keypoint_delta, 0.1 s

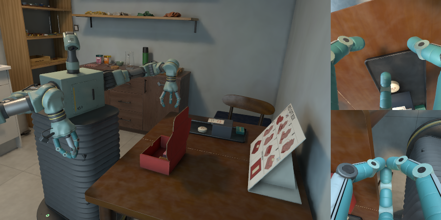R -343 498 832, 26 97 -1, -60 17 78, 3, tips 0 -9 146, 8 4 147, -8 5 146. L 48 487 1453, 0 100 1, 9 -1 100, 67, tips 0 42 146, 36 -21 147, -36 -21 146. Base. Camera 620, 1 34 94, 100 -4 0

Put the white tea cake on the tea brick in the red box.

R500500500502499497497501504i500500500m500500500 L500500500500500505499500496t500500500i500500500m500500500 B488556431
